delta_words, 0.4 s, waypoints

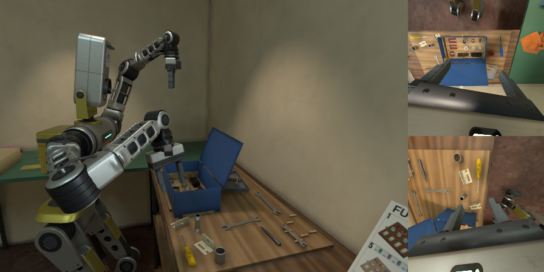R -94 316 698, 22 98 1, -82 19 -55, 57. L -153 13 1134, 0 100 0, -6 0 100, 110. Base. Camera 549, 0 22 98, 100 -2 0

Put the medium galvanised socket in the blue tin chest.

R right 115 down 88 near 56 cw 1 tipleft 9 close 4 L right 0 B500500500
